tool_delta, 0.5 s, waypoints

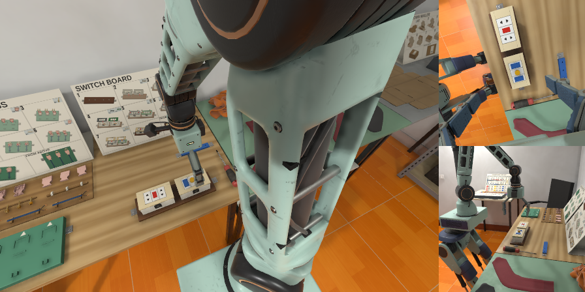R -89 506 357, 0 100 0, -41 0 91, 138. Base. Camera 688, 0 76 65, 100 0 0

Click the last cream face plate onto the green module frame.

done
